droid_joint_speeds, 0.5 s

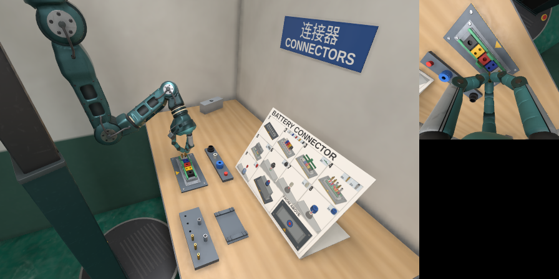R joints 17 -3 123 -40 -104 -119, 325 -150 905, 0 0 -100, 7 100 0, 3, tips 0 -9 152, 9 5 152, -9 5 152. Torso joints 745. Base. Camera -83 -735 1432, 56 60 -56, 72 -69 -2

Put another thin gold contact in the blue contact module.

[0.01, -0.02, -0.04, 0.03, 0.06, 0.03, 1.00, 0.000, 0.000, 0.000, 0.000, 0.000, 0.000, 0.000, 0.000, 0.000, 0.000, 0.000, 0.000, 0.000]
